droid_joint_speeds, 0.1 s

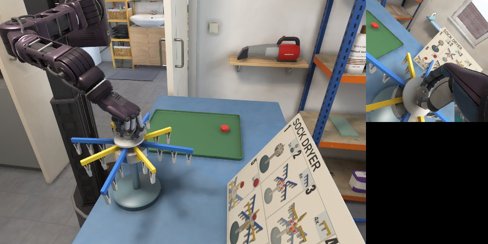R joints 100 118 -103 76 103 -51 -30, 228 -663 212, 0 -2 -100, 95 -30 0, 19, tips 13 18 104, 20 50 105, 5 50 105, -9 36 47, -18 35 43. Torso joints 782. Base. Camera 291 -1194 556, 12 85 -52, 99 -14 -1

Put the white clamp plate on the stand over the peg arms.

[0.03, -0.01, -0.09, -0.02, 0.03, 0.06, -0.04, 0.95, 0.000, 0.000, 0.000, 0.000, 0.000, 0.000, 0.000, 0.000, 0.000, 0.000, 0.000, 0.000, 0.000, 0.000, 0.000, 0.000, 0.000, 0.000, 0.00]
